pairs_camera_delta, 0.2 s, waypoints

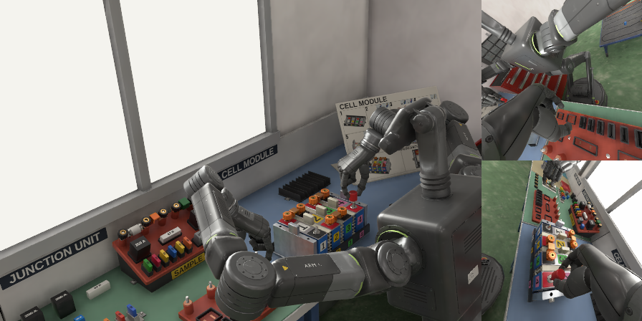R 326 94 1482, 8 91 41, -96 18 -20, 8, tips 15 32 124, 15 65 125, 7 45 62, -10 42 56, -22 42 51. L 35 236 1217, 8 91 42, -99 4 12, 20, tips 15 -22 124, 15 -71 126, 7 -43 74, -10 -40 66, -22 -39 59. Base. Camera 1724, -8 -91 -41

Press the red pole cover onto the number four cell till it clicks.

R: position x=+1 y=+4 z=+1 grip=-8 thumb thumb_x=+0 thumb_y=+11 thumb_z=-3 index index_x=+2 index_y=-12 index_z=-3 middle middle_x=+0 middle_y=-1 middle_z=+1 ring ring_x=+0 ring_y=+0 ring_z=+0 little little_x=+0 little_y=+0 little_z=+0 | L: position x=+0 y=+0 z=+0 grip=+1 thumb thumb_x=+0 thumb_y=+0 thumb_z=+0 index index_x=+0 index_y=+0 index_z=+0 middle middle_x=+0 middle_y=+0 middle_z=+0 ring ring_x=+0 ring_y=+0 ring_z=+0 little little_x=+1 little_y=+0 little_z=-1 | base forward=+0 left=+0 turn_left=+0.0
